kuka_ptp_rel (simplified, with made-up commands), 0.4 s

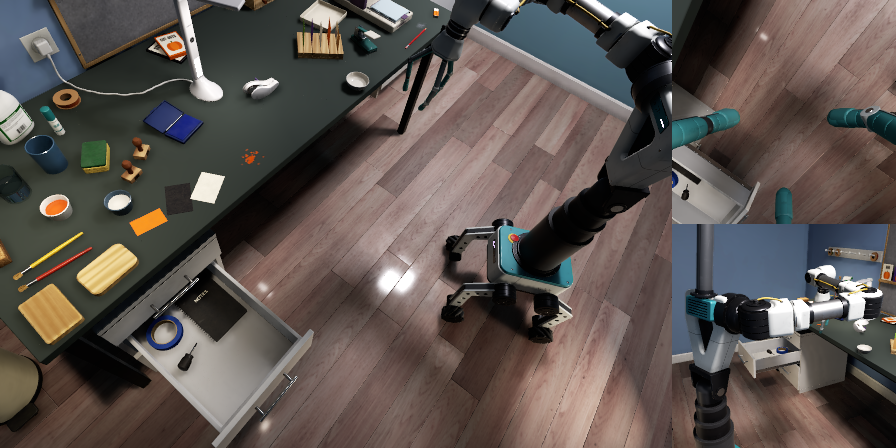R joints 104 42 -87 109 91 -85 -92, 646 -115 924, 16 13 -98, -93 36 -11, 85, tips 0 -49 200, 42 24 200, -42 24 200. Torso joints 245. Base. Camera 786 876 1719, 1 -52 -85, -97 -20 11

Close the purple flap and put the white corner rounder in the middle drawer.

PTP_REL {A1 -0.04, A2 -0.25, A3 -0.04, A4 -0.29, A5 -0.02, A6 -0.03, A7 -0.05}
GRIP(85.9)
SET_base({forward 11.3, left 3.8, turn_left -0.41})
